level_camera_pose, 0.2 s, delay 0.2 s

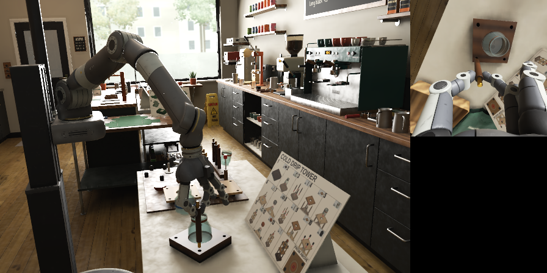R -43 472 969, 4 100 4, 71 -6 70, 10, tips 0 -18 175, 30 101 174, 0 16 177, -30 95 176. Base. Camera 1427, -1 25 97, 100 4 0
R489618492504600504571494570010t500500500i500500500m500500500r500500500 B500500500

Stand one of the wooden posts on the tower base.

R489620492505600504571493570000t500527486i500506496m500458475
